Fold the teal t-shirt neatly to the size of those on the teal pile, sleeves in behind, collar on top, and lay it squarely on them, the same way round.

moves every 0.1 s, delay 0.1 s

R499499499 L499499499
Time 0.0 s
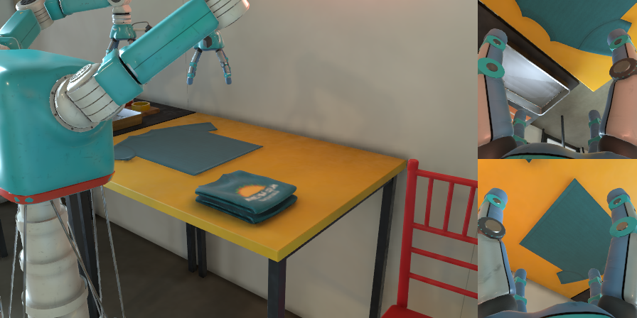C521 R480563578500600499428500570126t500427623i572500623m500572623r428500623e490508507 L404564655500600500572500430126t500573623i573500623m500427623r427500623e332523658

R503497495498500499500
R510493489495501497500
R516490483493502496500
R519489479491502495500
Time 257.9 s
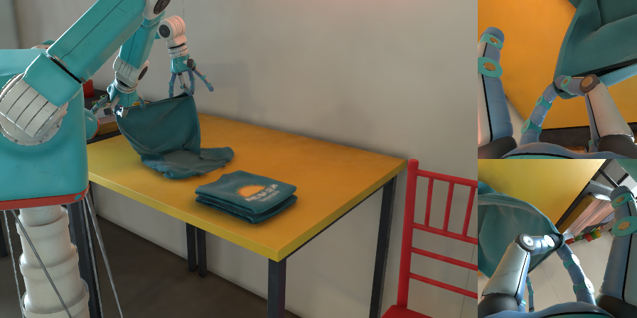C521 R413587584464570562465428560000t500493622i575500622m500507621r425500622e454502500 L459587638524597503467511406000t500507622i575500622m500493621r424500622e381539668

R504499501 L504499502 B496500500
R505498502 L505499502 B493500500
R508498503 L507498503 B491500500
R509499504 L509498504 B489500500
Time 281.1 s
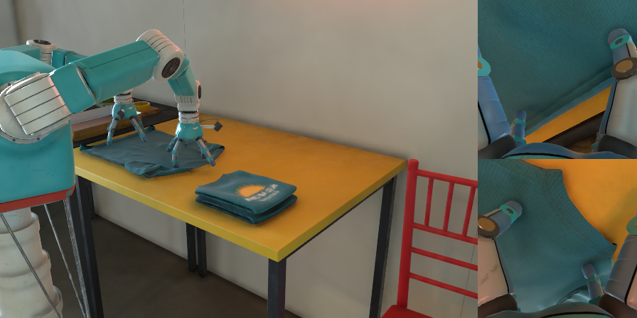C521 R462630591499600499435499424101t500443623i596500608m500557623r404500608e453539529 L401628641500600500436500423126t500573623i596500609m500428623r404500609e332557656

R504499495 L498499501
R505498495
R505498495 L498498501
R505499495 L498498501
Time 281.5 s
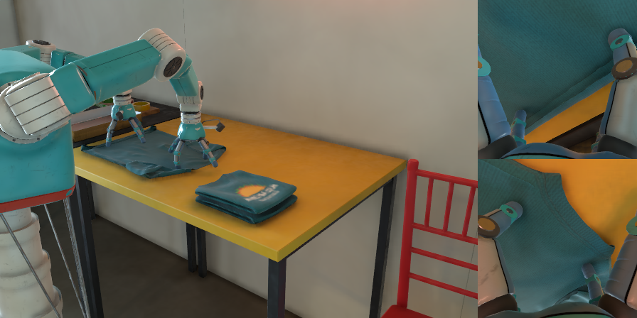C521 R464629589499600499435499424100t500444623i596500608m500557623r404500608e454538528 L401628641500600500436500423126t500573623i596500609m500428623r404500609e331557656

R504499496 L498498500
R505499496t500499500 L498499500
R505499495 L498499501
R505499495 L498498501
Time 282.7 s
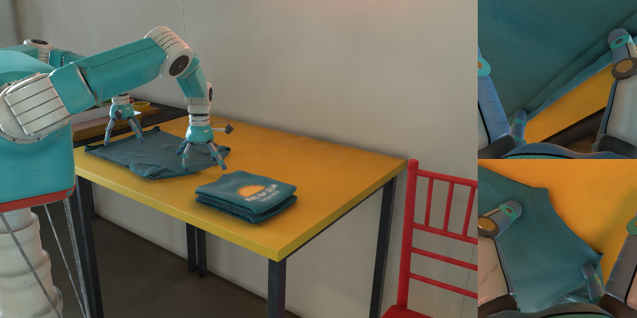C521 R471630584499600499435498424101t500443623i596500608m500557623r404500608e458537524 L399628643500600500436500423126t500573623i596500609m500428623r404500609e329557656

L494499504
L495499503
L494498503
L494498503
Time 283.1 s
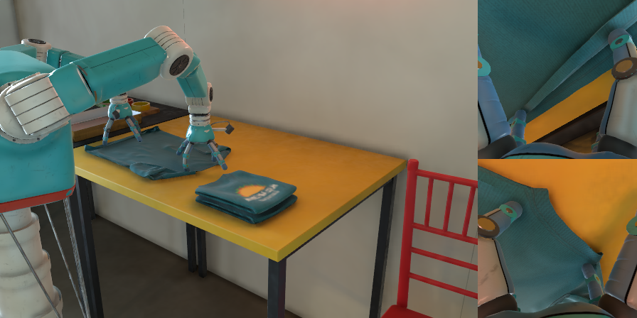C521 R471630583499600499435498424100t500443623i596500608m500557623r404500608e458537524 L397628645500600500436500423126t500573623i596500609m500428623r404500609e327556657

L494499504
L495499503
L496499502
hold
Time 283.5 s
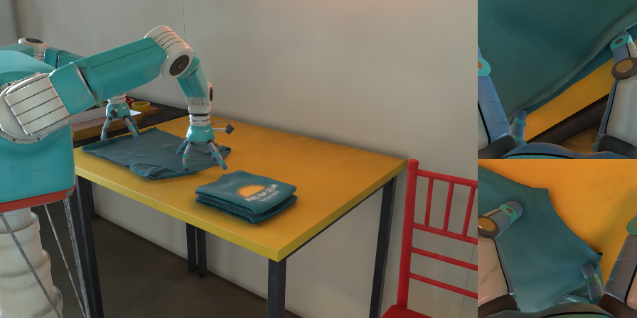C521 R471630583499600499435498424100t500443623i596500608m500557623r404500608e458537524 L395628646500600500436500423126t500573623i596500609m500428623r404500609e325556657

hold
L500498499
hold
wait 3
Re505505497
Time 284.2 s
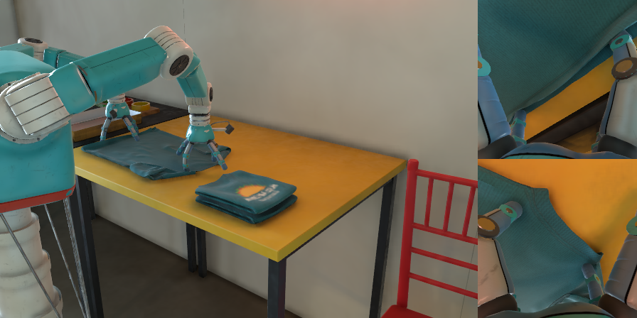C521 R471630583499600499435498424100t500443623i596500608m500557623r404500608e458537524 L395628646500600500436500423126t500573623i596500609m500428623r404500609e325556657

Re510510494
Re512512492
R500498500e512513491
Re513517492
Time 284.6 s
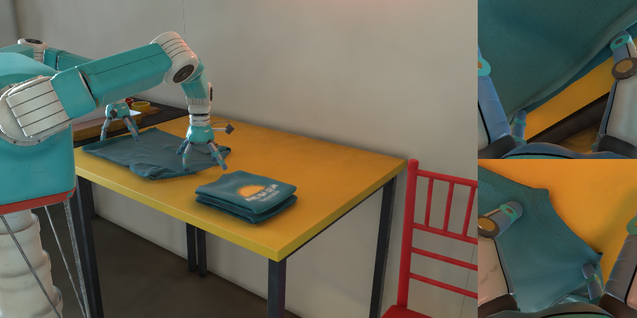C521 R471630584499600499435498424100t500444623i596500608m500557623r404500608e463542520 L395627646500600500436500423126t500573623i596500609m500428623r404500609e325556657

Re511518492 Le501499500
R500498499t500505500m500496500e510517493 Lt500494500m500505500r499500499
R500496499t500511500m500489500e507510493 L501498498t500486500m500512500
R500494499t500511500m500489500e504505497 L502497497t500487500m500512500
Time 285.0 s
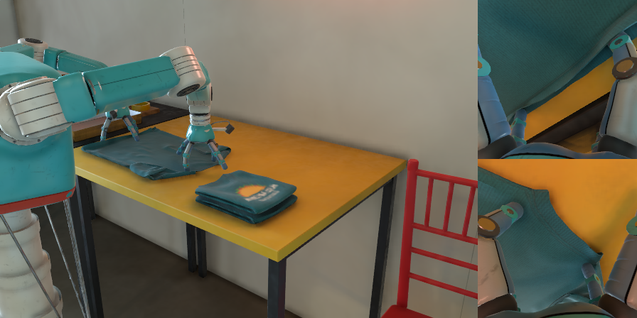C521 R471629583499600498435498424092t500448623i596500608m500553623r404500608e467548517 L395628646500600500436500423120t500567623i596500609m500433623r404500609e325556657

R499492500t500508500m500489500 L503496497t500490500m500511500r499500499
R499493500t500504500m500489500 L502496497t500494500m500511500
R499492500t500503500m500488500 L501493498t500495500m500511500
R499493500t500504500m500488500 L501490498t500496500m500511500
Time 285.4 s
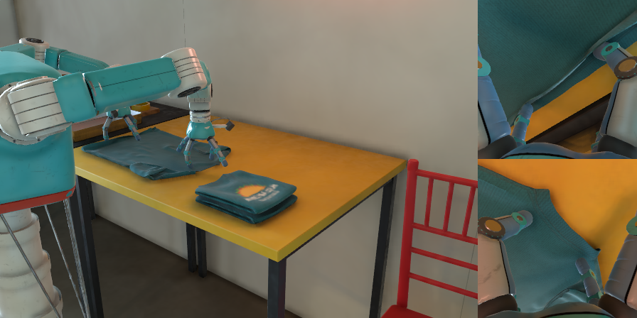C521 R471627584499600499435498424070t500456623i596500608m500540624r404500608e467547516 L396626645500600500436500423095t500555623i596500609m500447623r405500610e326555657

R499493505502500499500t500511500m500489500 L501488499t500495500m500511500
R498492509504499497500t500512500m500494500 L501488500t500493500m500512500
R498492511505499496500t500503500m500497499 L500488500t500492500m500512500
R498492511505500496500t500504499i499500501m500491498r500500501 L501488500500499500500t500491500m500512500
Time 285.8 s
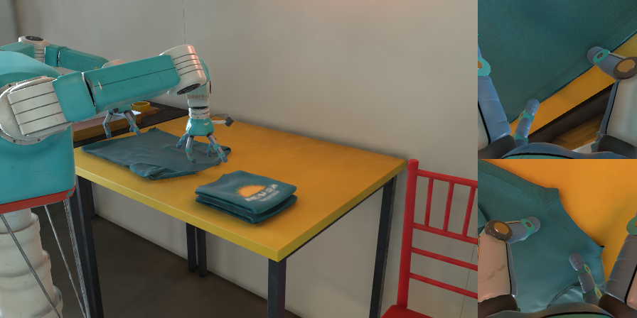C521 R471624587503600503436504423050t500467623i596500608m500530623r404500608e466545517 L396622645500600500436500423074t500548623i596500609m500460623r405500610e326553657

R498492511505501496500t500504500i501500500m500499500 L506491503500493500500t500492500m500505500
R499492511505500496500t500505499i499500501m500496499 L510494506500486500500t500490500m500506500
R499492512505500497500t500508498i496500504m500492497r504500504 L511495507500483500500t500488500
R499492511504500497500t500501500i500500499m500502500r500500499 L511495507500483500500t500498500m500506499r499500499
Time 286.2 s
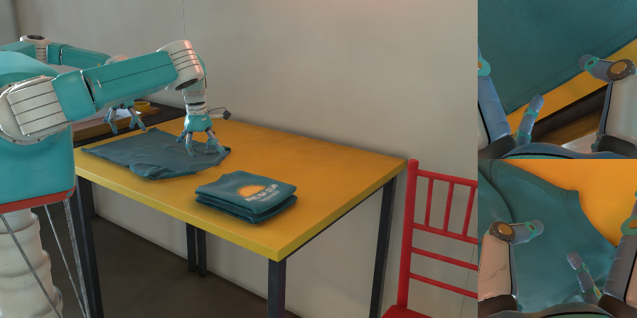C521 R471621592508599510436513424040t500472622i594500610m500525622r405500609e465543519 L400619647500600500449500414054t500536623i596500609m500468623r405500610e329553656

R499492511505500496500i502500498r499500499 L511496508500483500500t500495499i497500503m500511497r501500501
R499493511505500496500 L510496508500483500500t500499500i501500500m500502500r499500499
R498496511505500496500 L511495507500483500500t500494499i499500501m500504499r499500499
R499498510504500496500 L511495507501483499500t500498500i501500499m500494501r498500498
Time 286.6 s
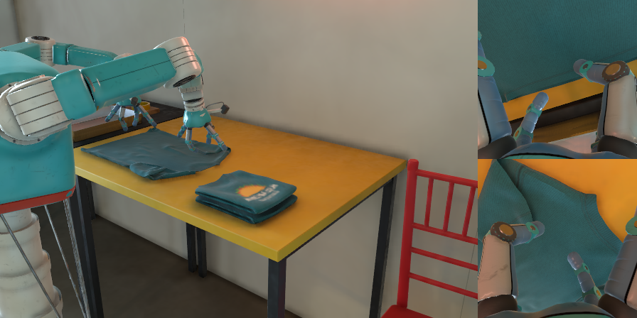C521 R471619597514598516437521425044t500471623i596500608m500528623r403500608e463542520 L405618651500600499473499404045t500532623i595500610m500474622r406500610e334554656

R499499510504500497500 L511495507501483499500m500495501e511497499
R499499510505500497500 L510495508500483500500
R499499510505500497500 L511495508500483500500i502500498r497500497
R499499510504500496500 L510496507500484500500
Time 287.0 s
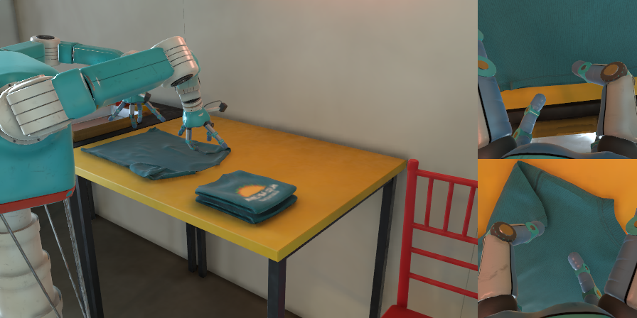C521 R471619602518596522438529427044t500471623i596500608m500529623r403500608e461542522 L410616654500600500498500400048t500531623i595500610m500470623r406500610e338553655

R499499511504500496500 L510495507500484500500
R499499510505500496500 L510496507500484500500
R499499510505500497500 L509499508501485499500
R499499510504500497500 L506502507501488499500
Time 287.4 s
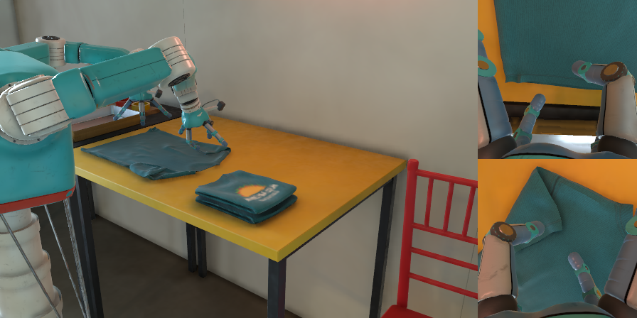C521 R471619607524593528440537429044t500471623i596500608m500529623r403500608e459543524 L415616657500600500521500402048t500531623i595500610m500469623r406500610e343554655

R499499510504500497500 L504503507500489500500
R499499509504500497500 L505503507500489500500
R499499505503500498500 L505503507500489500500
L505503508500489500500
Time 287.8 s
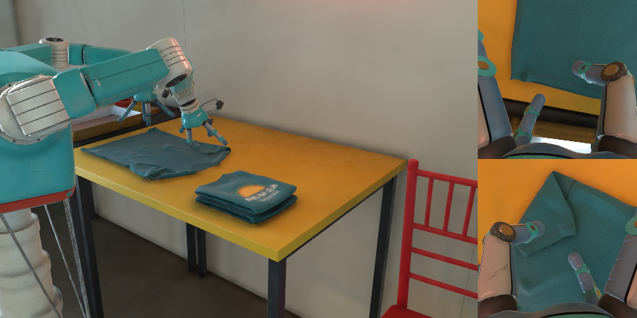C521 R471620611527591533442542431044t500471623i596500608m500529623r403500608e458543526 L417617660500600500535500406048t500531623i595500610m500469623r406500610e345555654

R499498500 L505503507500489500500
L505503507500489500500
L505503508501489500500
L505503507501490500500
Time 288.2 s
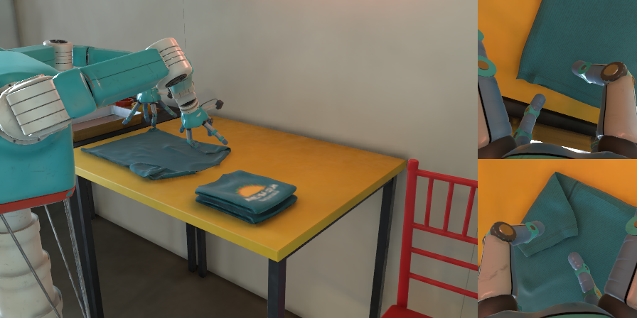C521 R471620611528590533442543431044t500471623i596500608m500529623r403500608e457543526 L420619663500600499550500414048t500531623i595500610m500469623r406500610e348556653

L505502507500490499500
L505502507500489499500
L505503507500489500500
L505503507500489500500
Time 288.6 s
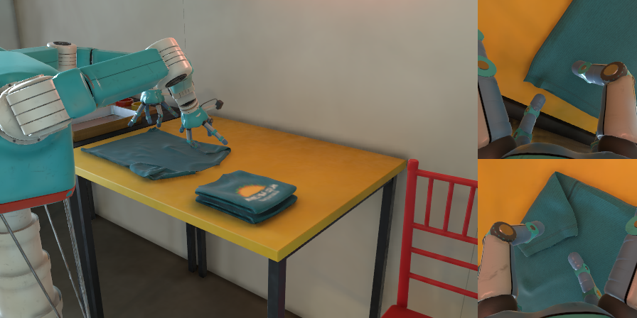C521 R471620611528590533442543431044t500471623i596500608m500529623r403500608e457543526 L423621667500600500565500424048t500531623i595500610m500469623r406500610e352558652

L505503507500489500500
L504502507501490500500
L502501504501494500500
L500499501
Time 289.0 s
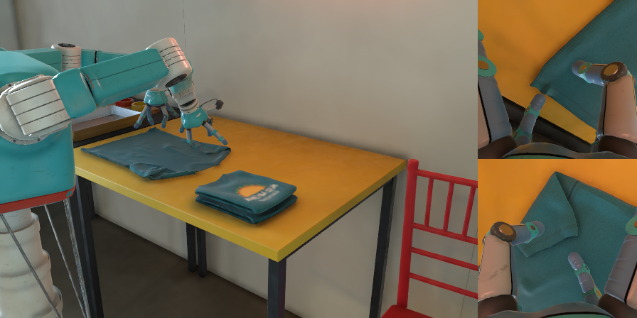C521 R471620611528590533442543431044t500471623i596500608m500529623r403500608e457543526 L425623670500600500575500434048t500531623i595500610m500469623r406500610e356559650

hold
hold
R501500499500500501500 L500500500
R501501500500501502500 L500501500
R502503501499501503500 L500503499500501500500
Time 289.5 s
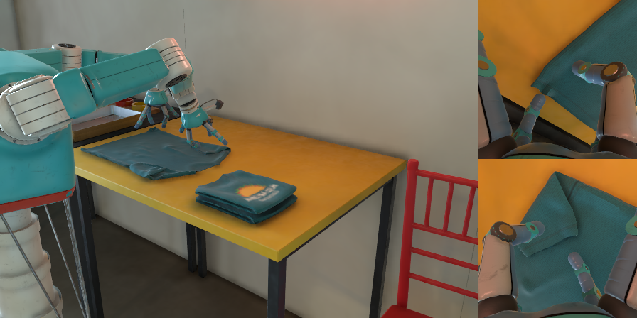C521 R472620611527591533441542431044t500471623i596500608m500529623r403500608e458544526 L425623670500600500575500434048t500531623i595500610m500469623r406500610e356560650

R502504501499501504500 L500504499
R502504501499501505500 L500505499500501500500
R502503502499501506500 L500504499500501500500
R502504502498501506500 L500504500500501500500
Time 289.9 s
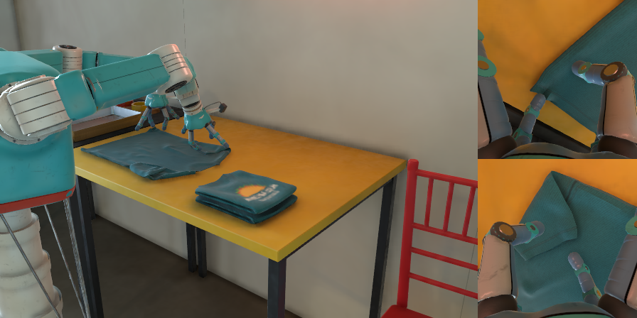C521 R473622612521593531437537432044t500471623i596500608m500529623r403500608e457549527 L425626670500600500574500432048t500531623i595500610m500469623r406500610e356561650

R503504502498501505500 L500505500500501500500
R502504501499501505500 L500505499
R502503501499501504500 L500503499500501500500
R502503501499501504500 L500502500
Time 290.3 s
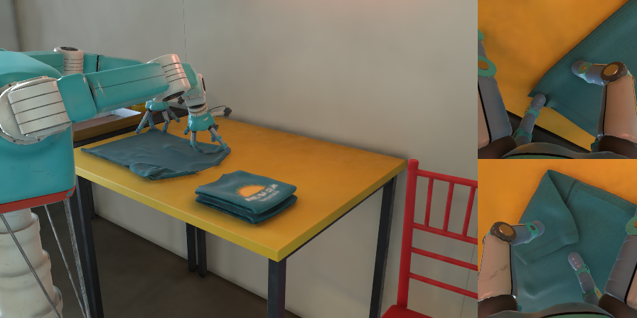C521 R474625612514595529434531432044t500471623i596500608m500529623r403500608e456554528 L426628670500600500573500432048t500531623i595500610m500469623r406500610e357562649

R501502501499501503500 L500502500500501499500
hold
L499500499
hold
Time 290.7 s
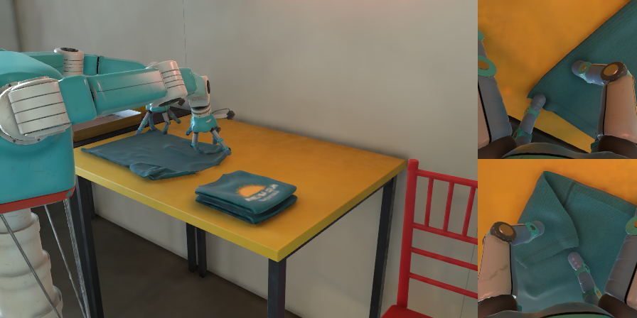C521 R474626613511595528432528432044t500471623i596500608m500529623r403500608e455556529 L426629670500600500572500431048t500531623i595500610m500469623r406500610e357563649

hold
R500499499t500508500m500493500 L500500499t500493500m500508500r498500498
R500500500t500511500m500489500 L501500498t500489500m500512500
R499501500t500511500m500489500 L502500497t500489500m500512500
Rt500508500m500489500 L502500497t500489500m500512500
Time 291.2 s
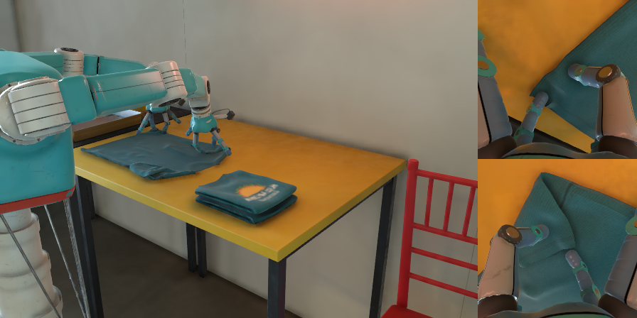C521 R474626613511595528432528432026t500481623i596500608m500520623r403500608e454556529 L426629669500600500572500431030t500522623i595500610m500478623r406500610e357563649

R499499499t500503499i499500501m500495498r501500501 L502500497t500499500i501500499m500503499r498500498
R500499499t500502500i500500501m500498500r501500500 L502500497t500495498i500500499m500508497r499500499
R500500499t500501499m500498499 L502500497t500491496i497500502m500513494r502500502
Rt500505498i498500502m500493498r502500502 L502499497i495500504r505500504
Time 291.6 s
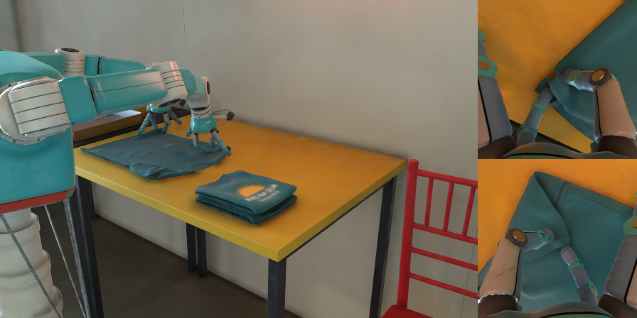C521 R474627613511595528432528432017t500485623i596500608m500515622r405500609e455556529 L427629668500600500572500431013t500515621i592500612m500488621r407500612e358563649

R499500499t500499500i499500500m500501500r499500499 L502498497i495500504r506500504
Rt500502499m500497498r501500501 L502498497t500497499i496500503r506500504
R499500499t500500502i502500498m500501502r500500499 Lm500503499r505500504
Rt500501500m500498500r499500499 L501498498t500497499i498500501r506500504
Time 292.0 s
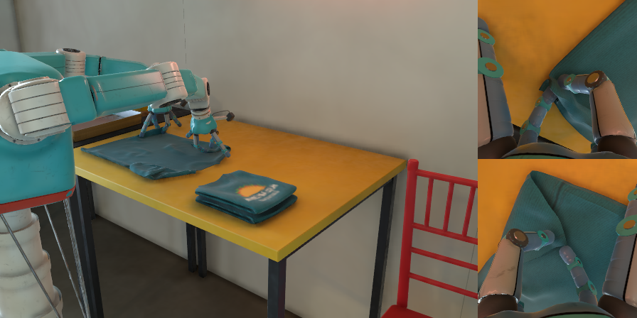C521 R474627613511595528432528432012t500487622i593500611m500512621r407500612e455557529 L428629667500600500572500431002t500510620i586500617m500494618r414500616e359563648

Rt500503499i501500499m500494498r499500499 L502498497m500504499
R499499499t500501500i503500497m500499500r496500497 L502498497r503500502
Rt500503499i502500498m500496498r497500498 L501499498t500497499i497500502r502500501
Rt500499501i504500497m500502501r496500496 Lt500496499i496500503m500505498
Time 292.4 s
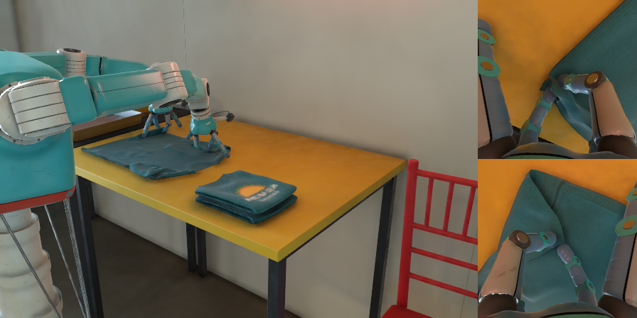C521 R474628612511595528432528432008t500489622i593500612m500510621r407500611e455557529 L429629667500600500572500431002t500510620i584500618m500494619r418500619e359563648

Rt500498501i502500498m500503502
Ri503500497 Li499500500r501500501
Lt500497499i502500498m500503499r502500501
Lt500499500i504500497m500501500r500500499
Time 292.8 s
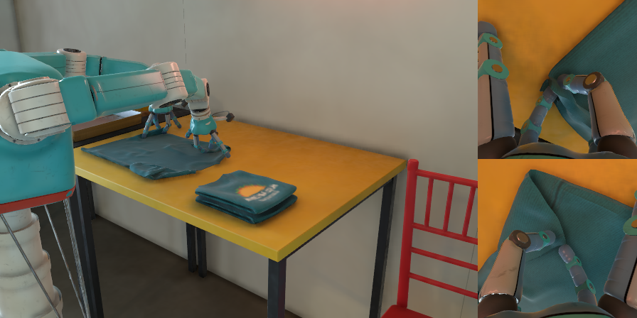C521 R474628612511595528432528432012t500487623i595500609m500512623r404500608e455557529 L429629666500600500572500431002t500509621i580500620m500494620r419500620e360563648

Rm500501500 Lt500500501i507500496m500499501r496500497
Li508500494m500498501r496500497
Lt500501501i509500494m500498502r495500497
Li508500494r495500497
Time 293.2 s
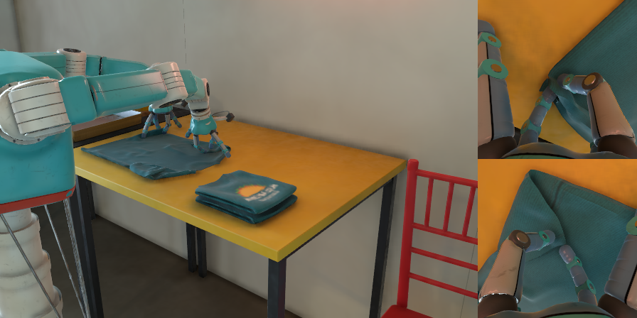C521 R474628612511595528432528432013t500487623i596500609m500513623r404500608e455557529 L429629666500600500572500431004t500509622i585500618m500492621r417500618e359563648

R499498500 Lt500498499i507500495m500503499r495500497
R499497500 Lt500495497i503500498m500509495r499500500
R499496500 Lt500493497i499500500m500510495r504500503
R500495499 Li497500502m500509495r505500503
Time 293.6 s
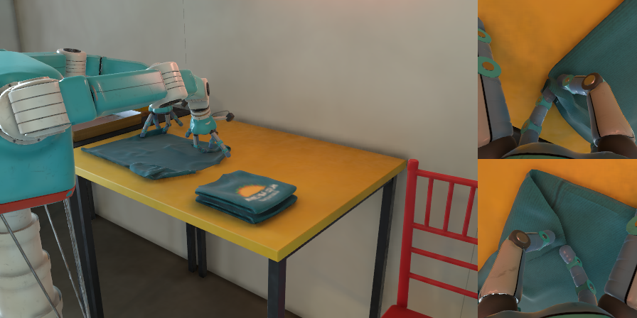C521 R474627613511595528432528432013t500487623i596500609m500513623r404500608e455556529 L429629666500600500572500431001t500508621i589500615m500494621r413500616e359563648

R500494499 Lt500494497i496500502r502500501
R499495499 Li494500504m500510495r502500501
R499496500 Lr503500502
Lt500494497i494500503r504500502
